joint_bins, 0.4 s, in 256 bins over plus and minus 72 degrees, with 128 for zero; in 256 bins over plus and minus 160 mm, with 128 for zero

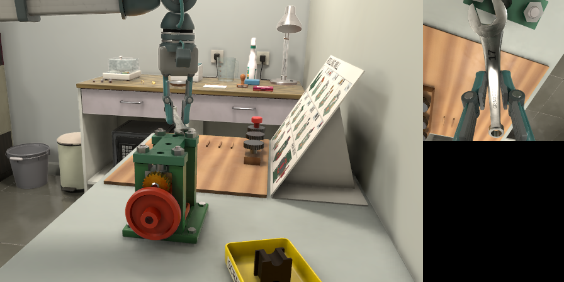R joints -15 94 139 139 0 -94 84, 762 184 163, 0 0 -100, -94 -35 0, 18. Torso joints 653. Base. Camera 931 -569 336, -13 95 -28, 99 14 3

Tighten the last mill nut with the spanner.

129 128 129 129 128 128 127 0 128 128 128 128
